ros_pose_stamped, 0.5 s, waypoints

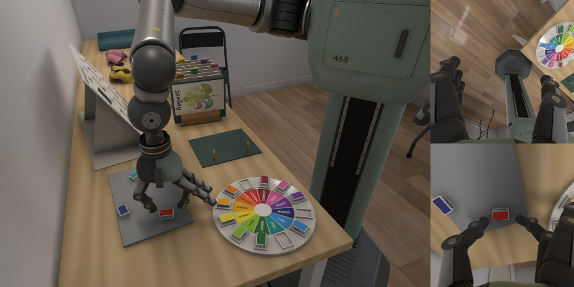R 578 -274 47, 0 0 -100, -69 73 0, 44, tips 0 -32 145, 23 99 132, 0 30 147, -23 102 129. L 443 199 319, 0 0 -100, 0 -100 0, 126, tips 0 76 145, 23 -74 147, 0 -74 147, -23 -74 147. Base. Camera 886 87 515, -68 -48 -56, -56 83 -3
right_pose: {position: {x: 0.5777, y: -0.2740, z: 0.0465}, orientation: {x: -0.369, y: 0.930, z: 0.001, w: 0.003}}
right_gripper: {position: 0.0441}
right_thumb: {thumb_x: 0.0000, thumb_y: -0.0317, thumb_z: 0.1452}
right_index: {index_x: 0.0230, index_y: 0.0990, index_z: 0.1324}
right_middle: {middle_x: 0.0000, middle_y: 0.0301, middle_z: 0.1468}
right_ring: {ring_x: -0.0230, ring_y: 0.1022, ring_z: 0.1294}
left_pose: {position: {x: 0.4431, y: 0.1988, z: 0.3192}, orientation: {x: -1.000, y: 0.000, z: 0.001, w: 0.000}}
left_gripper: {position: 0.1261}
left_thumb: {thumb_x: 0.0000, thumb_y: 0.0757, thumb_z: 0.1449}
left_index: {index_x: 0.0230, index_y: -0.0740, index_z: 0.1466}
left_middle: {middle_x: 0.0000, middle_y: -0.0740, middle_z: 0.1466}
left_ring: {ring_x: -0.0230, ring_y: -0.0740, ring_z: 0.1466}
base: {forward: 0.0000, left: 0.0000, turn_left: 0.000}

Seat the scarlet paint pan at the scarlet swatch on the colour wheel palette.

right_pose: {position: {x: 0.5785, y: -0.2766, z: 0.0440}, orientation: {x: -0.352, y: 0.936, z: -0.002, w: 0.002}}
right_gripper: {position: 0.0438}
right_thumb: {thumb_x: 0.0000, thumb_y: -0.0308, thumb_z: 0.1451}
right_index: {index_x: 0.0230, index_y: 0.1027, index_z: 0.1293}
right_middle: {middle_x: 0.0000, middle_y: 0.0291, middle_z: 0.1468}
right_ring: {ring_x: -0.0230, ring_y: 0.1020, ring_z: 0.1298}
left_pose: {position: {x: 0.4428, y: 0.1991, z: 0.3192}, orientation: {x: -1.000, y: 0.000, z: 0.001, w: 0.000}}
base: {forward: 0.0000, left: 0.0001, turn_left: 0.000}
